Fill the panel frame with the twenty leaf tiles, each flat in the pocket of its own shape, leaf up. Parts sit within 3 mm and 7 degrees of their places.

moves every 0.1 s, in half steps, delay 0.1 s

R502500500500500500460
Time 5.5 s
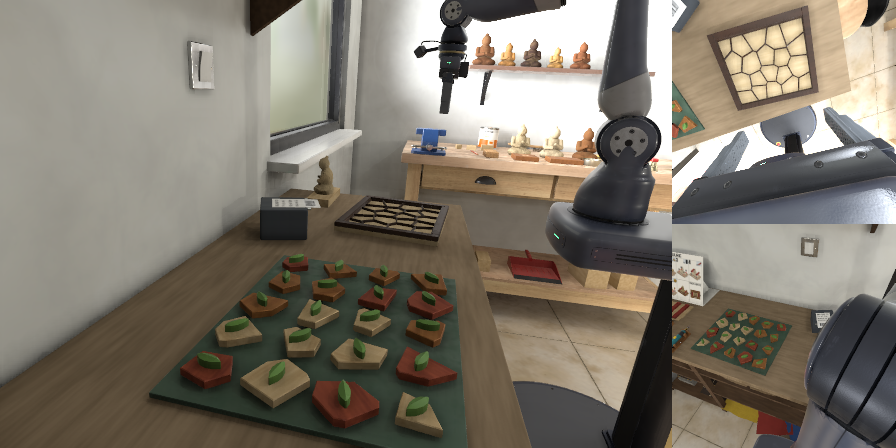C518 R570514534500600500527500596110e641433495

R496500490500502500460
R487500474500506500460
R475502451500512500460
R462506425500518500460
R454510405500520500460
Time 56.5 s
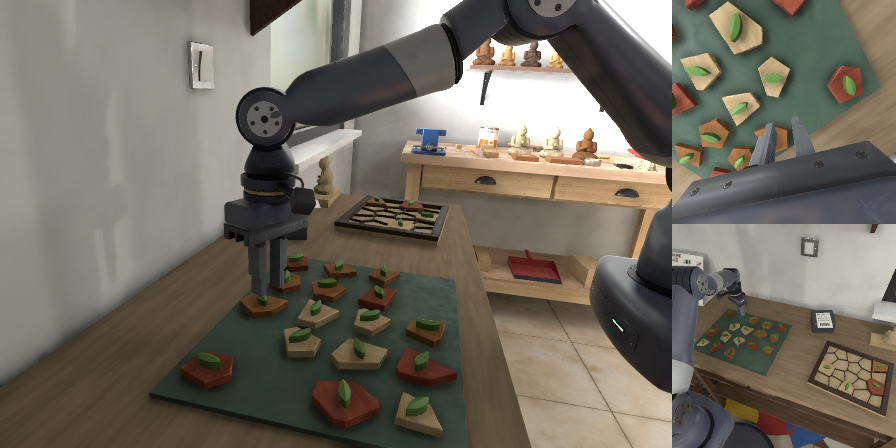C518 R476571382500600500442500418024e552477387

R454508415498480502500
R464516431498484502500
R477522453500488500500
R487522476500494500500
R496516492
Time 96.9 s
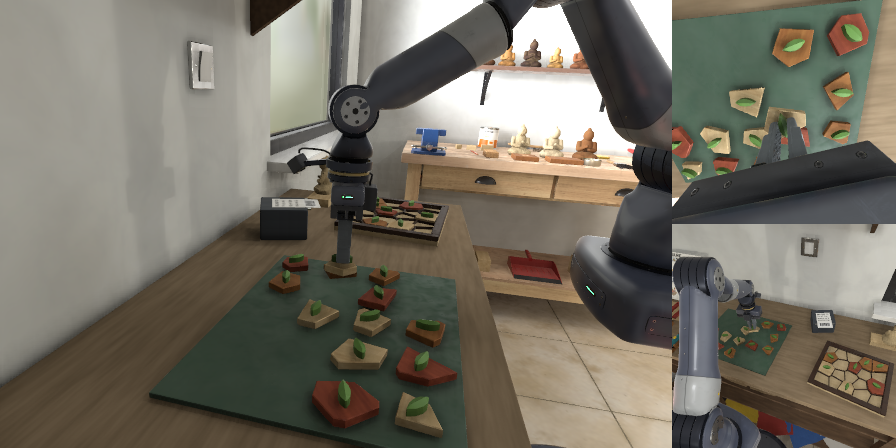C518 R505569413499600499509501600012e572459414

R549498615502566498500
R551498617502566500500
R549498617500564500500
R549498617500564500500
R549498615502564500500
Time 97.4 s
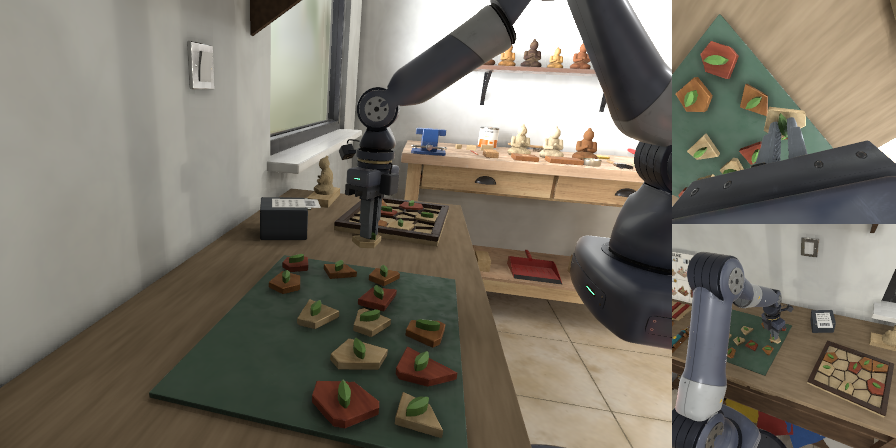C518 R518569445500600499565501576012e578453430

R551500613502564500500
R549498613500564500500
R549498615500564500500
R549498615502564500500
R549500615502564498500
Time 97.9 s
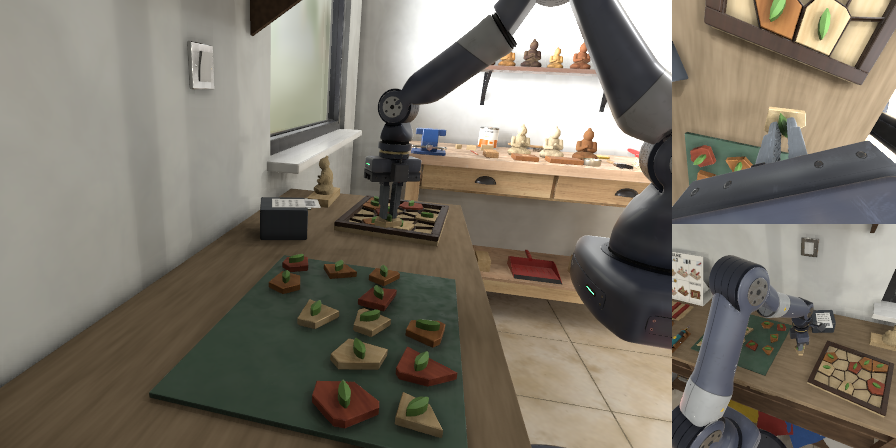C518 R531569476499600499597501524012e585452445

R549500615500564500500
R549500613500564500500
R549498615502564500500
R549498615502564500500
R549498613500564500500
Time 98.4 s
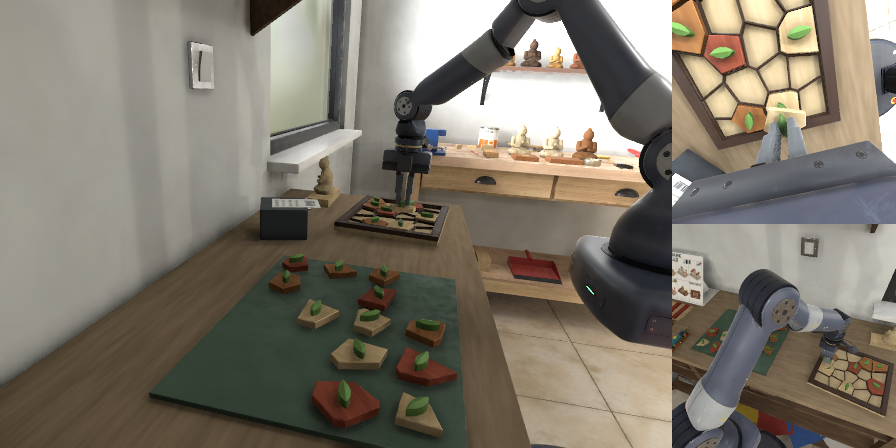C518 R544569508500600500593500463012e591456461

R547500611500562500500
R546504607502560500500
R540510593502552500500
R532516571500542500500
R521520550500528500500
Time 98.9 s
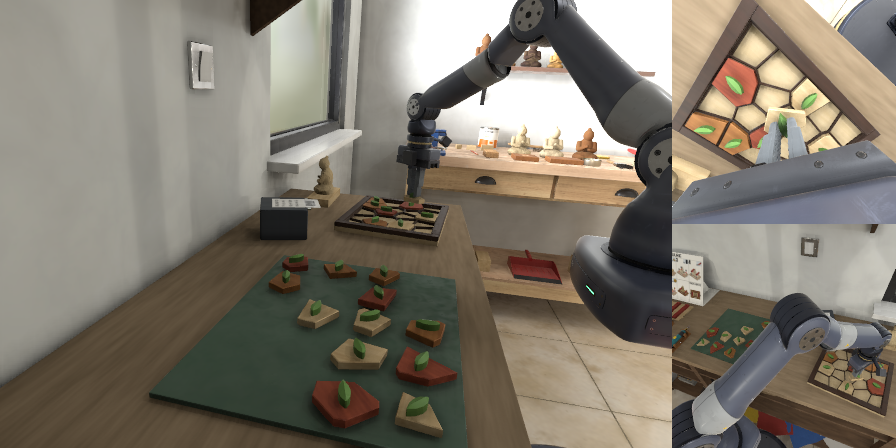C518 R556571536499600500561500420012e597465476

R513522528502516500500
R506516510
R502506502
R500500498500500500500
hold
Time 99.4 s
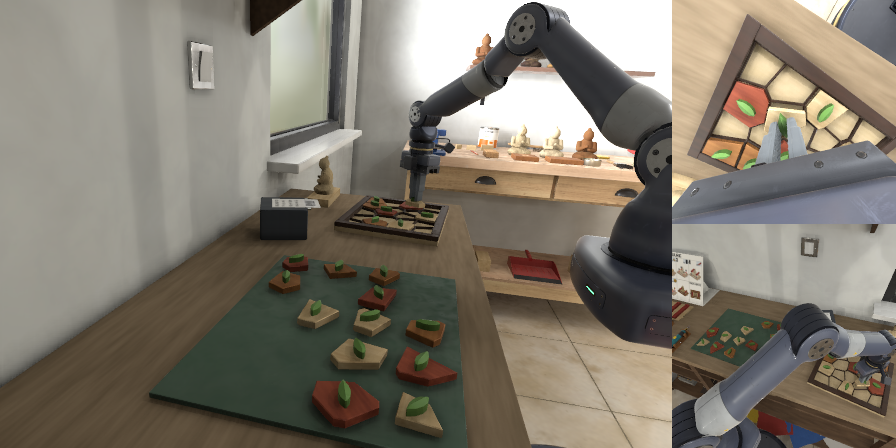C518 R558575541500600500551500414012e597471481

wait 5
R500498498
hold
hold
hold
R502510498
R500522498500502500500
R500528498
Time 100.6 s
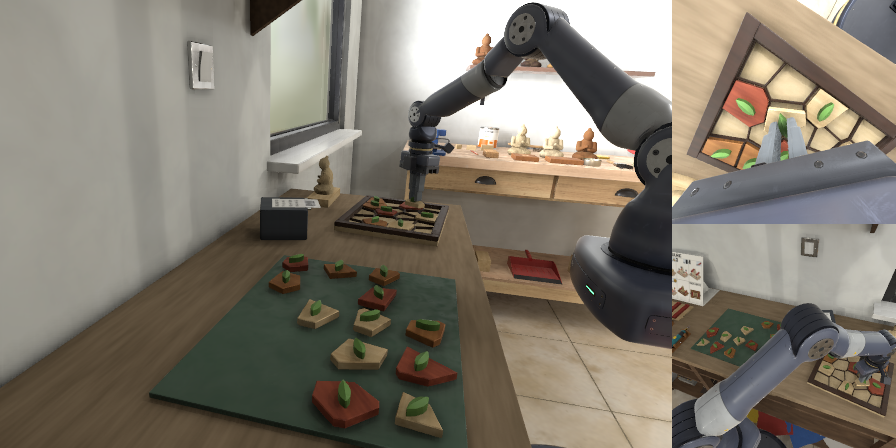C518 R558576541500600500551500414012e597472482

R500526498
R502520498
R502510498
hold
R500500500
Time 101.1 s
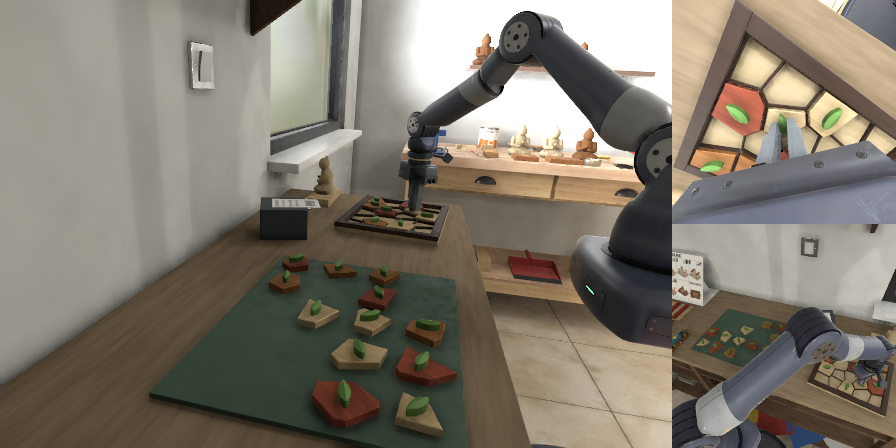C518 R558582541500600500551500414012e596474483

hold
hold
R502500498
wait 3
R502500498500500500512
hold
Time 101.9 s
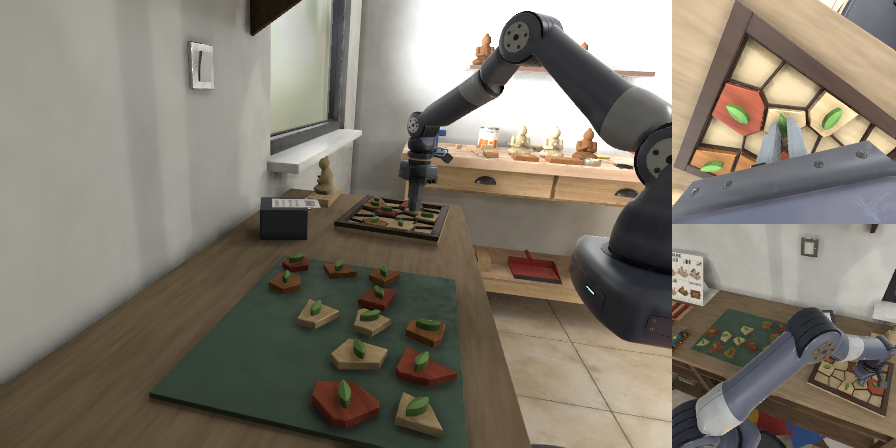C518 R558582541500600500551500414012e596474483

hold
R500498500
R500488500
R500470498
R493454476
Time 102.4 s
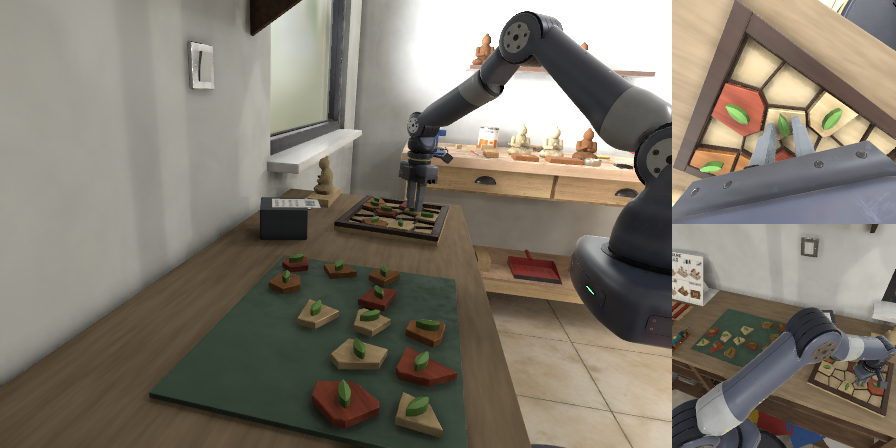C518 R558580541500600500551500414024e596473482

R485448438
R474456405
R469476387500502500500
R467494381
R465498377500502500500
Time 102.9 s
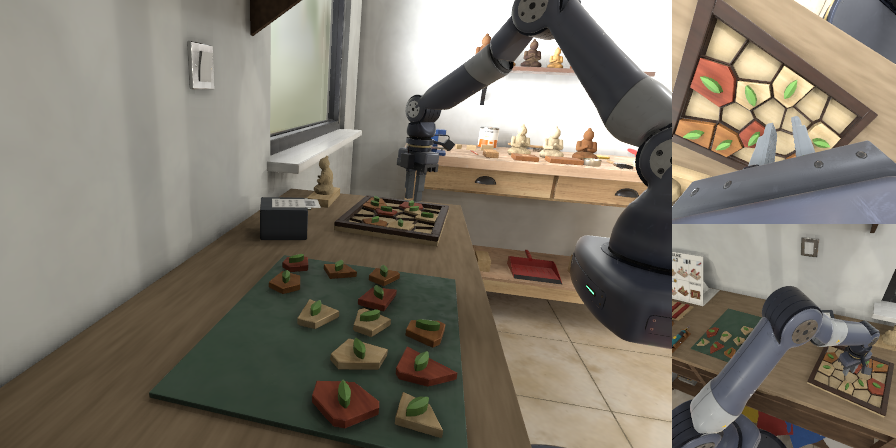C518 R553571523500600500550500414024e595461471

R467498379
R467498377498502500500
R467498379498502500500
R465498381
R467500381500502500500
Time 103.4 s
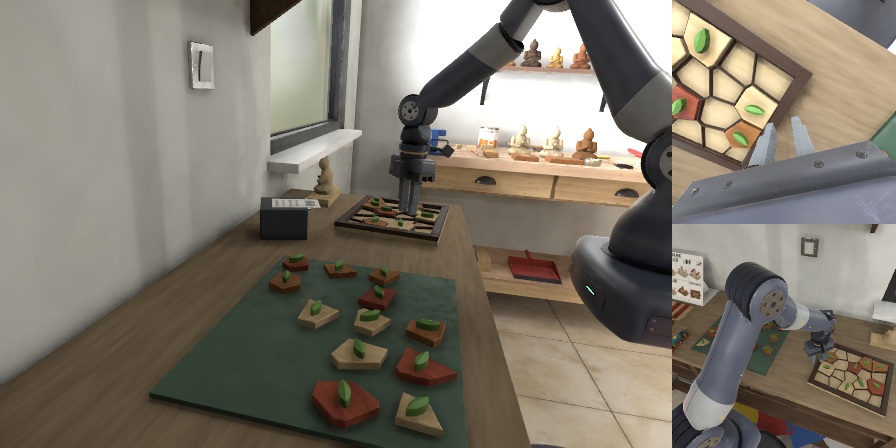C518 R542571486500600500549500413024e590451450

R467500381
R467498379498502500500
R465498381
R465500379498502500500
R465500379
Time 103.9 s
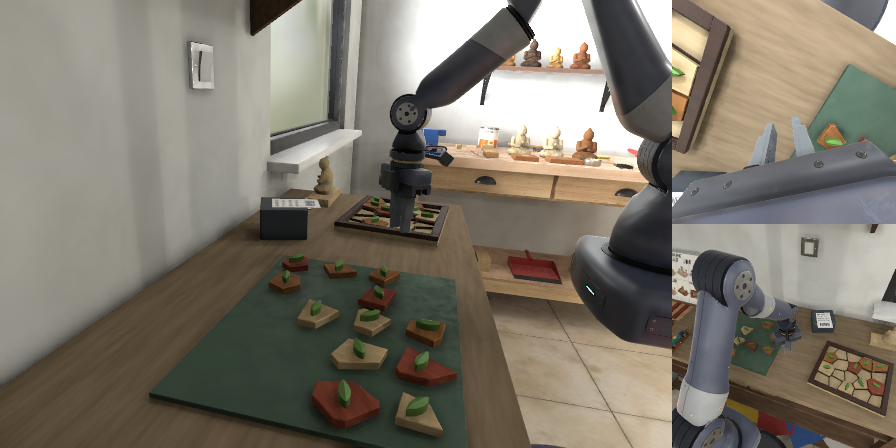C518 R533571456500600501547500412024e586449437

R467498381
R467498379498502502500
R465498381
R465500381500502500500
R467500383
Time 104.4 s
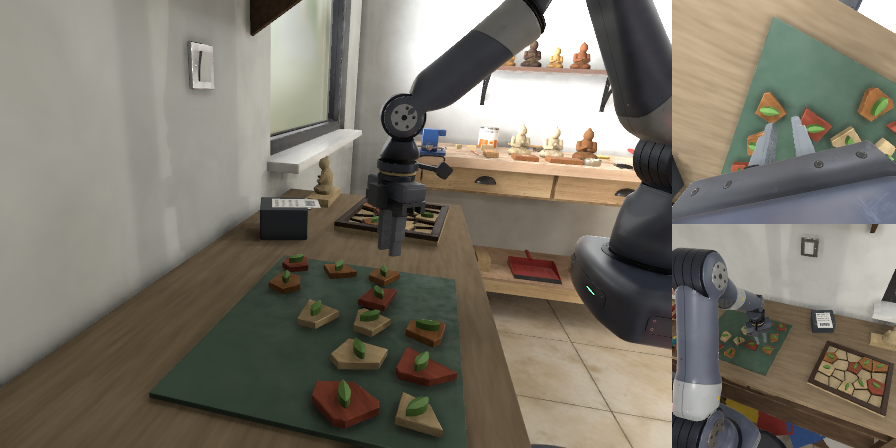C518 R524571423500600500546500411024e581450420

R469502389498502500500
R474508405
R478518422
R485522448
R493524472
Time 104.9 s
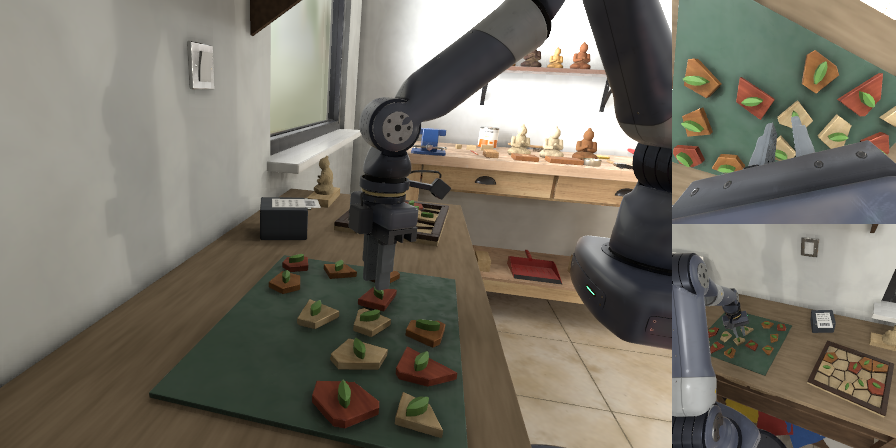C518 R516573395500600501545500411024e576456406

R498516490
R500506498
hold
hold
hold
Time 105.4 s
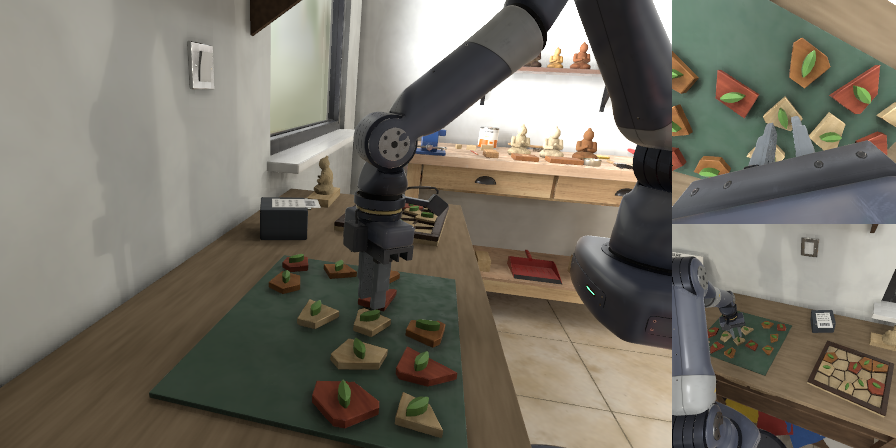C518 R514577391500600500545500411024e573459404

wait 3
R502498504
hold
hold
R502498502
hold
R502500502500502500500
R502508500
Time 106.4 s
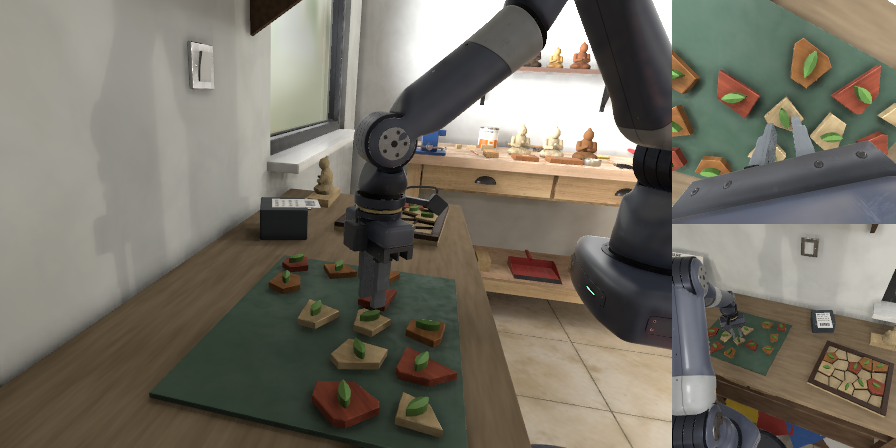C518 R514577391500600500545500411024e573459404

R502516500
R502522500
R502524502
R502518502
R502510502
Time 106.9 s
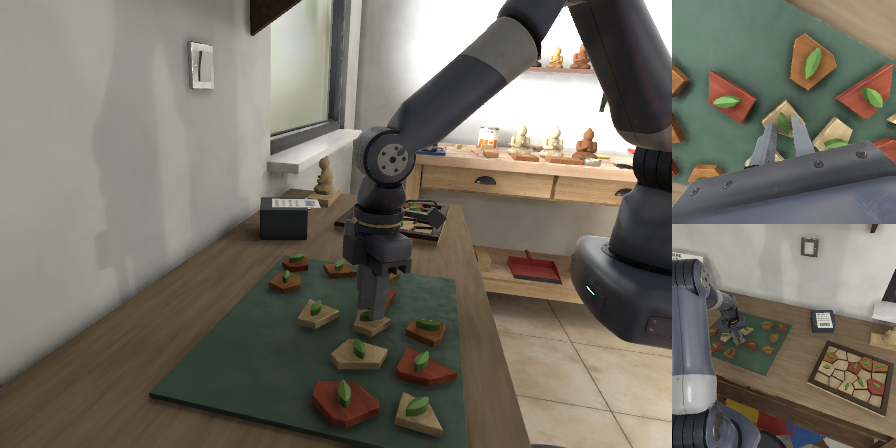C518 R515582391500600500544500410024e571461404

hold
hold
hold
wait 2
R502498502500500500476
hold
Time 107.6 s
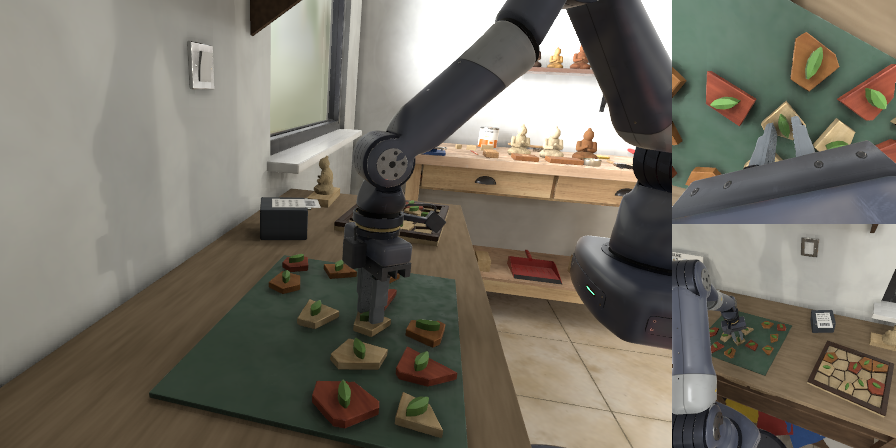C518 R514583391500600500544500410023e570462403

hold
hold
hold
hold
R502490500
R502472500
